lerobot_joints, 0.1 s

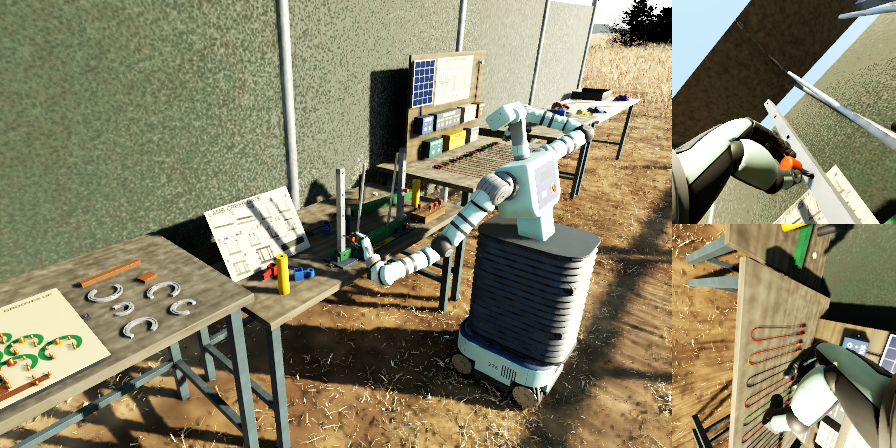R joints 103 141 -65 127 117 -93 3, 352 -535 350, -3 -72 -69, 89 30 -35, 15, tips 14 20 90, 14 59 92, 6 36 62. L joints 37 29 84 53 142 -96 -76, 495 642 125, 100 -2 -1, -1 0 -100, 13, tips 12 -26 105, 20 -51 105, 5 -52 105. Torso joints 125. Base. Camera -520 1794 883, 63 -66 -41, -72 -69 -2
{"right_j1.pos": 103.2, "right_j2.pos": 140.7, "right_j3.pos": -65.4, "right_j4.pos": 126.8, "right_j5.pos": 117.3, "right_j6.pos": -92.7, "right_j7.pos": 3.0, "right_grip.pos": 18, "right_thumb_x.pos": 14.0, "right_thumb_y.pos": 20.2, "right_thumb_z.pos": 90.2, "right_index_x.pos": 14.3, "right_index_y.pos": 58.6, "right_index_z.pos": 92.0, "right_middle_x.pos": 5.5, "right_middle_y.pos": 36.1, "right_middle_z.pos": 62.0, "left_j1.pos": 37.3, "left_j2.pos": 29.0, "left_j3.pos": 84.1, "left_j4.pos": 53.0, "left_j5.pos": 142.1, "left_j6.pos": -96.2, "left_j7.pos": -76.1, "left_grip.pos": 16, "left_thumb_x.pos": 12.4, "left_thumb_y.pos": -25.9, "left_thumb_z.pos": 104.7, "left_index_x.pos": 19.8, "left_index_y.pos": -50.7, "left_index_z.pos": 105.4, "left_middle_x.pos": 5.2, "left_middle_y.pos": -52.2, "left_middle_z.pos": 104.8, "t1.pos": 125.2, "forward.pos": 0.0, "left.pos": 0.0, "turn_left.pos": 0.0}

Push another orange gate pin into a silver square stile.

{"right_j1.pos": 103.2, "right_j2.pos": 140.7, "right_j3.pos": -65.4, "right_j4.pos": 126.8, "right_j5.pos": 117.4, "right_j6.pos": -92.8, "right_j7.pos": 3.0, "right_grip.pos": 18, "right_thumb_x.pos": 14.0, "right_thumb_y.pos": 20.1, "right_thumb_z.pos": 90.2, "right_index_x.pos": 14.9, "right_index_y.pos": 58.7, "right_index_z.pos": 91.3, "right_middle_x.pos": 5.5, "right_middle_y.pos": 36.2, "right_middle_z.pos": 62.2, "left_j1.pos": 38.9, "left_j2.pos": 30.4, "left_j3.pos": 83.7, "left_j4.pos": 49.6, "left_j5.pos": 141.3, "left_j6.pos": -96.0, "left_j7.pos": -78.3, "left_grip.pos": 0, "left_thumb_x.pos": 13.6, "left_thumb_y.pos": -37.8, "left_thumb_z.pos": 101.5, "left_index_x.pos": 19.5, "left_index_y.pos": -45.4, "left_index_z.pos": 103.7, "left_middle_x.pos": 5.2, "left_middle_y.pos": -47.3, "left_middle_z.pos": 102.9, "t1.pos": 125.2, "forward.pos": 0.0, "left.pos": -0.1, "turn_left.pos": 0.0}
